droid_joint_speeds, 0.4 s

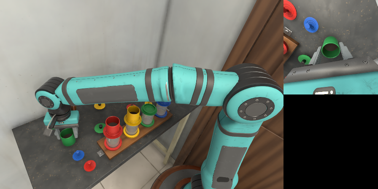R joints -49 7 102 0 71 69, 489 500 42, 0 0 -100, 34 94 0, 54. Camera 32 492 613, 62 -46 -63, -51 -85 12

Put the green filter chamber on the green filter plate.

[0.01, -0.03, -0.03, 0.01, 0.04, -0.01, 0.63]
